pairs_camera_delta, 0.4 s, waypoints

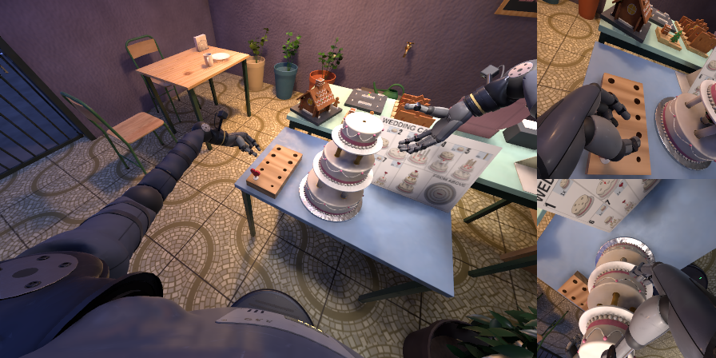R 421 -161 555, -86 -5 52, 35 67 66, 96, tips 15 -20 119, 21 113 120, 4 114 121, -12 114 117, -28 112 97. L -52 -118 755, 76 62 19, -29 59 -76, 17, tips 15 -25 125, 15 -69 125, 6 -43 74, -10 -40 66, -21 -39 59. Base. Head 13 52. Camera 710, 0 -62 -78

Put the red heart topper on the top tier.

R: position x=+0 y=+0 z=+0 thumb thumb_x=+0 thumb_y=+0 thumb_z=+0 index index_x=+0 index_y=+0 index_z=+0 middle middle_x=+0 middle_y=+1 middle_z=+0 ring ring_x=+0 ring_y=+0 ring_z=+0 little little_x=+0 little_y=+0 little_z=+0 | L: position x=-42 y=+36 z=+42 rotation rx=+13.4 ry=+7.8 rz=+10.5 grip=+1 thumb thumb_x=+0 thumb_y=+0 thumb_z=+0 index index_x=+0 index_y=+0 index_z=+0 middle middle_x=+0 middle_y=+0 middle_z=+0 ring ring_x=+0 ring_y=+0 ring_z=+1 little little_x=+1 little_y=+0 little_z=+0 | base forward=+0 left=+0 turn_left=+0.0
